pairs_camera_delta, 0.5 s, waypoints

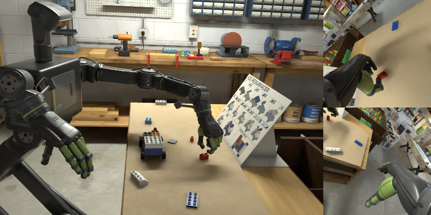R -229 138 708, -5 94 33, 97 12 -21, 96, tips 15 -12 123, 21 106 124, 4 106 125, -13 107 122, -28 104 102. L 168 167 1113, -4 94 33, -44 -32 84, 12, tips 18 -28 107, 18 -66 108, 7 -43 74, -9 -40 66, -21 -39 59. Base. Camera 563, 5 -94 -33

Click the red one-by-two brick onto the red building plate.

R: position x=+0 y=+0 z=+0 rotation rx=-0.1 ry=+0.0 rz=-0.1 | L: position x=-5 y=+20 z=+8 rotation rx=+0.1 ry=+1.6 rz=+0.6 grip=+1 thumb thumb_x=+0 thumb_y=+0 thumb_z=+0 middle middle_x=+0 middle_y=+0 middle_z=+0 ring ring_x=+0 ring_y=+0 ring_z=+0 little little_x=+1 little_y=+0 little_z=+0 | base forward=+0 left=+0 turn_left=+0.0
